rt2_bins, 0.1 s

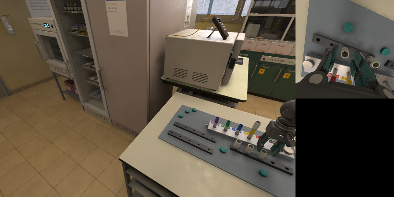R 626 -507 101, 1 -1 -100, 37 93 -1, 44. Base. Camera 138 11 672, 82 11 -56, 13 -99 0

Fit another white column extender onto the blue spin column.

0 128 128 121 128 128 128 154 128 128 128
